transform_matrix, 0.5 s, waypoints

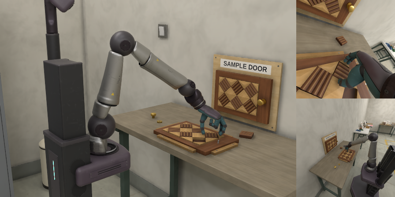R 501 -217 840, 1 -2 -100, 70 -71 2, 60, tips 15 10 124, 24 85 125, 7 85 125, -10 43 56, -22 42 51. Base. Camera -620 -1150 1377, 61 75 -26, 78 -63 0
matrix: 0.712 0.702 0.009 0.501 0.702 -0.712 -0.017 -0.217 -0.005 0.018 -1.000 0.840; gripper: 0.060; thumb: 0.015 0.010 0.124; index: 0.024 0.085 0.125; middle: 0.007 0.085 0.125; ring: -0.010 0.043 0.056; little: -0.022 0.042 0.051
base: 0.000 0.000 0.000

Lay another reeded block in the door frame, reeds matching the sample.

matrix: 0.713 0.702 0.010 0.501 0.702 -0.712 -0.018 -0.217 -0.005 0.020 -1.000 0.853; gripper: 0.061; thumb: 0.015 0.009 0.124; index: 0.024 0.084 0.125; middle: 0.007 0.084 0.125; ring: -0.010 0.042 0.060; little: -0.022 0.041 0.054
